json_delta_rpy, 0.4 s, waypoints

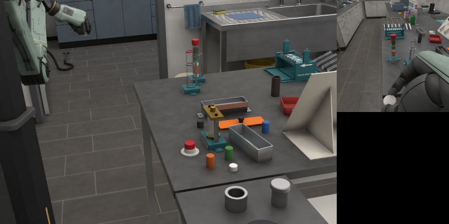R 681 -3 279, 57 -2 -82, -3 -100 0, 8, tips 20 38 149, 21 75 150, 8 54 76, -14 52 68. Base. Camera -989 -665 647, 90 16 -41, 15 -99 -5

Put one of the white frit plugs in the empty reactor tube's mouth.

{"arm": {"position": {"x": -3.3, "y": -0.1, "z": 2.4}, "rotation": {"roll": 0.0, "pitch": -0.3, "yaw": 0.0}, "grip": 0.00, "thumb": {"thumb_x": 2.4, "thumb_y": 18.9, "thumb_z": -5.4}, "index": {"index_x": 2.6, "index_y": -17.7, "index_z": -5.7}, "middle": {"middle_x": 0.0, "middle_y": -0.7, "middle_z": 0.6}, "ring": {"ring_x": 0.0, "ring_y": 0.1, "ring_z": 0.0}}, "base": {"forward": 7.7, "left": 0.0, "turn_left": -1.0}}
